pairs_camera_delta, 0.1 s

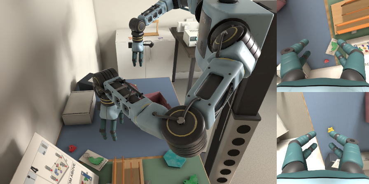R -1 -178 1161, 2 81 59, -12 59 -80, 32, tips 19 -24 131, 19 24 131, -19 24 131, -19 -24 131. L -95 140 747, 3 81 59, -21 58 -79, 71, tips 18 44 132, 19 -44 131, -19 -43 131, -19 43 131. Base. Camera 690, -2 -81 -59

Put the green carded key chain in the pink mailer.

R: position x=-1 y=+0 z=+1 grip=+1 thumb thumb_x=+0 thumb_y=+1 thumb_z=+0 index index_x=+0 index_y=+0 index_z=+0 middle middle_x=+0 middle_y=+0 middle_z=+0 ring ring_x=+0 ring_y=+0 ring_z=+0 | L: position x=-58 y=+10 z=+29 rotation rx=+0.2 ry=+7.4 rz=+6.0 grip=+1 thumb thumb_x=+0 thumb_y=+0 thumb_z=+0 index index_x=+0 index_y=+0 index_z=+0 middle middle_x=+0 middle_y=+0 middle_z=+0 ring ring_x=+0 ring_y=+0 ring_z=+0 | base forward=+0 left=+0 turn_left=+0.0
